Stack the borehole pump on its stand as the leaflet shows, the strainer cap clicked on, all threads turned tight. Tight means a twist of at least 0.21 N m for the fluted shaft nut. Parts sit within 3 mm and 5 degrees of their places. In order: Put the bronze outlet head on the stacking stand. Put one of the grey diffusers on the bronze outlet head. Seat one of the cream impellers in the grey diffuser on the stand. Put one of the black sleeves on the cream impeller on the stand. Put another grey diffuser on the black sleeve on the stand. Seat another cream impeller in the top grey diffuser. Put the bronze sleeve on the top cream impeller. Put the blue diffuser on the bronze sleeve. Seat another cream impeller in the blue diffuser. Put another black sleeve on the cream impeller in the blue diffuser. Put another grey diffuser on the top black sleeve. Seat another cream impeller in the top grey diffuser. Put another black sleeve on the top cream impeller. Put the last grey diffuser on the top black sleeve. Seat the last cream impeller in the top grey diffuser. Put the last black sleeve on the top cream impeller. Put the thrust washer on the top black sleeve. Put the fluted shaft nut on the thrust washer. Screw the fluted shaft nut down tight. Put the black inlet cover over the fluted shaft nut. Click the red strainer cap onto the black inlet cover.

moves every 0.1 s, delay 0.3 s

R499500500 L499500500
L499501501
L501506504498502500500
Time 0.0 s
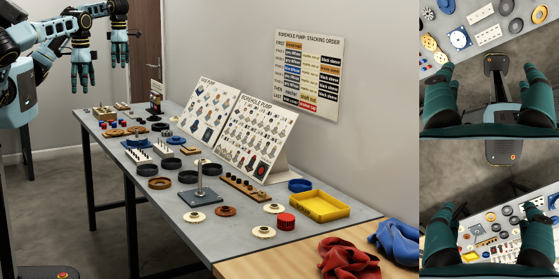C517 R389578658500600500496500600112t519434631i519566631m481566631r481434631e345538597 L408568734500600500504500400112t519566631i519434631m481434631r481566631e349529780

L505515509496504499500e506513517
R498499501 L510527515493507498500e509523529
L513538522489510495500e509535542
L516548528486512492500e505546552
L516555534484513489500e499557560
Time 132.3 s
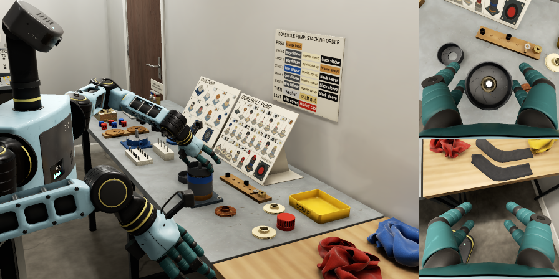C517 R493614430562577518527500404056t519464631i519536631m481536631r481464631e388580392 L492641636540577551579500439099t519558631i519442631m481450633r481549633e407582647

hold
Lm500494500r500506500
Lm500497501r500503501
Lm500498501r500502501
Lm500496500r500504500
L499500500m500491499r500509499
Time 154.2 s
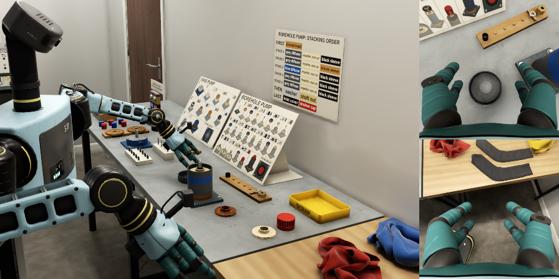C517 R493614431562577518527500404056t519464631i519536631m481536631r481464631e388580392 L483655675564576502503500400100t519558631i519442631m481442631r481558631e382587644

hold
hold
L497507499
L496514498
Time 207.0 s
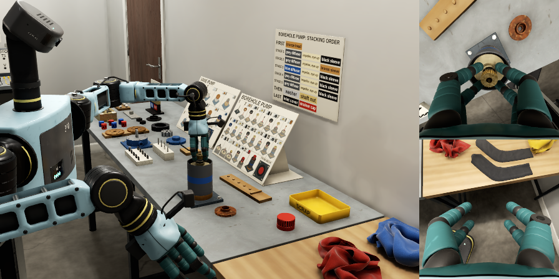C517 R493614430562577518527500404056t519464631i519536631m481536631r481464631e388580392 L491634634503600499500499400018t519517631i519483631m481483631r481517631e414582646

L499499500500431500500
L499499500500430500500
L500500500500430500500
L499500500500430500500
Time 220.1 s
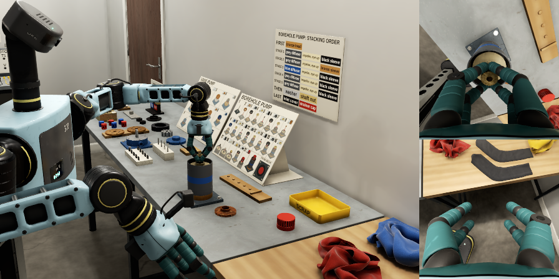C517 R493614430562577518527500404056t519464631i519536631m481536631r481464631e388580392 L491634634500600500597500477000t520505631i519492632m481494632r481508632e415584646

L500499500500573499500t498477484
L500498500500573499500m500538468r500460467
L500498500500572499500
L500498500500572499500
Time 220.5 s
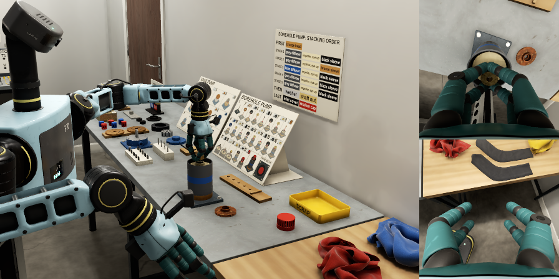C517 R493614430562577518527500404056t519464631i519536631m481536631r481464631e388580392 L491634634500600500543500410000t520503629i519493631m481496631r481506631e415584646

L500498500500572499500
L500498500500572500500
L499498499500572500500
L499498499500572500500
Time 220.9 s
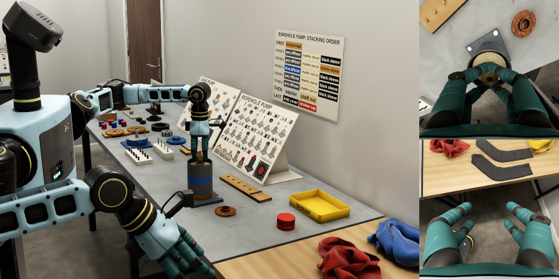C517 R493614431562577518527500404056t519464631i519536631m481536631r481464631e388580392 L491634634500600500476500403000t520503629i519494631m481496631r481506631e415584646

L499498499500572500500
L499498499500569500500
L499498499500551500500
hold
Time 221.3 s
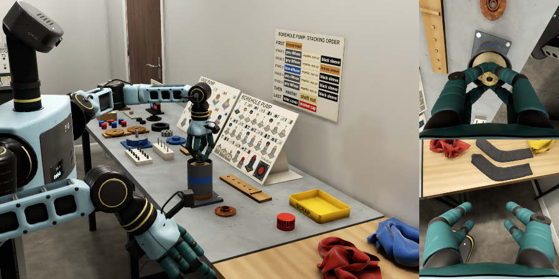C517 R493614431562577518527500404056t519464631i519536631m481536631r481464631e388580392 L491634634500600500414500449000t520503629i519494631m481496631r481506631e415584646

hold
hold
hold
hold
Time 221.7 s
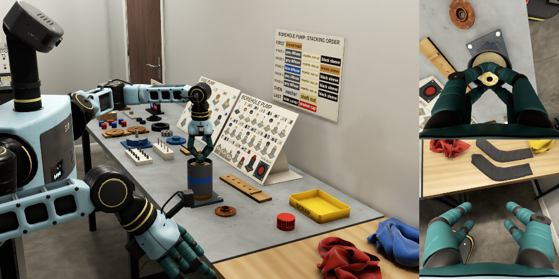C517 R493614431562577518527500404056t519464631i519536631m481536631r481464631e388580392 L491634634500600500400500498000t520503629i519494631m481496631r481506631e415584646

Lt499478485i500538469
L499498500500499500500t499485490i500529479m500528479r500470478
L498498500500494500500t499501499i500508494m500506494r500492493
L498498500500486500500t499513502i500491500m500489500r500509499
L498498500500467500500t499514503i500488501m500487501r500512500
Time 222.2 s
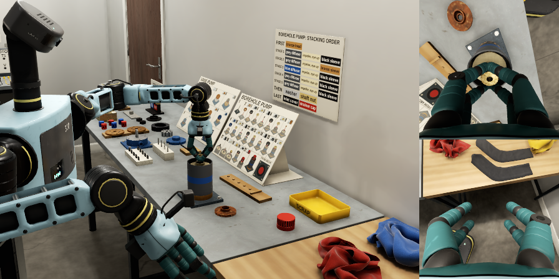C517 R493614431562577518527500404056t519464631i519536631m481536631r481464631e388580392 L491634634500600500400500500000t520503629i519493631m481496631r481506631e415584646

L498497500500449500500i500487501m500487501r500513501
L499499500500436500500t499507501i500490501m500491501r500510501
L499500500500430500500t499502500i500497500m500497500r500503500
L500500499500427500500i500501500r500499500
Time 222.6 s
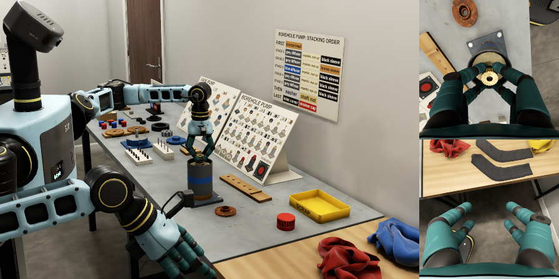C517 R493614430562577518527500404056t519464631i519536631m481536631r481464631e388580392 L491634634500600500407500463018t520517631i519482631m481484631r481517631e415584646

L499500499500426499500m500501500
L499499499500426499500t500499500
L498499500500426500500
L498499500500425500500
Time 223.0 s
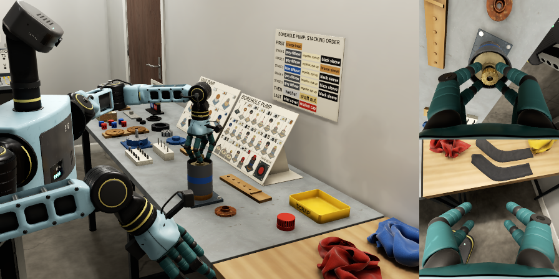C517 R493614430562577518527500404056t519464631i519536631m481536631r481464631e388580392 L491634634500600500452500412021t519518631i519481631m481482631r481519631e415584646

L499500500500425500500
L499500500500425500500
L499499500500426500500
L499499500500426500500
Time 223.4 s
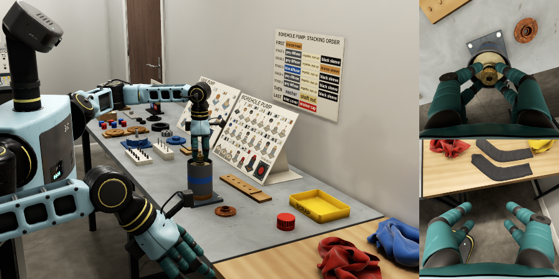C517 R493614430562577518527500404056t519464631i519536631m481536631r481464631e388580392 L491634634500600500531500405019t519517631i519482631m481482631r481518631e415584646

L499499500500426500500
L499500500500426500500
L499500500500426500500
L499500500500425500500
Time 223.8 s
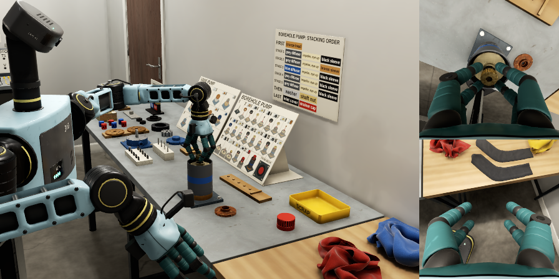C517 R493614430562577518527500404056t519464631i519536631m481536631r481464631e388580392 L491634634500600500590500457019t519517631i519482631m481482631r481518631e415584646

L499499500500425500500
L499499499500425500500
L499499499500426500500
L499499499500426500500
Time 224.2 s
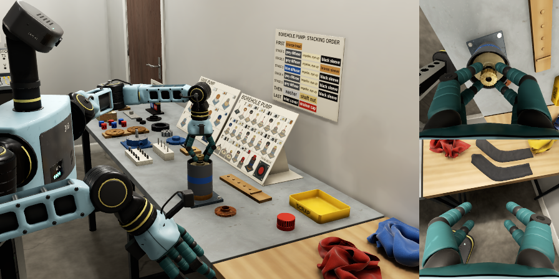C517 R493614430562577518527500404056t519464631i519536631m481536631r481464631e388580392 L491634634500600500589500546019t519517631i519482631m481482631r481518631e415584646

L499499500499426500500
L499499500499426500500
L499500500499426500500
L499500500500425500500
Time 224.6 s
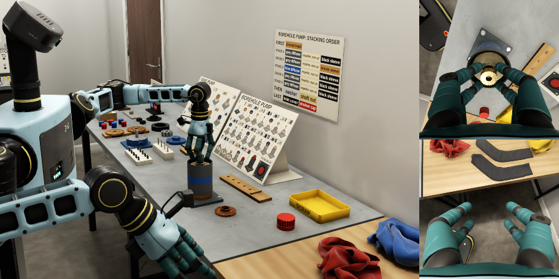C517 R493614430562577518527500404056t519464631i519536631m481536631r481464631e388580392 L491634634500600500538500593019t519517631i519482631m481482631r481518631e415584646

L499500500500425500500
L499499500500426500500
L498499500499430500500
L498499500499448500500
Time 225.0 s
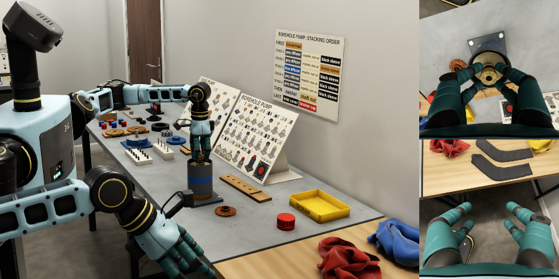C517 R493614430562577518527500404056t519464631i519536631m481536631r481464631e388580392 L491634634500600500458500591019t519517631i519482631m481482631r481518631e415584646

hold
L499499500500487500500
hold
hold
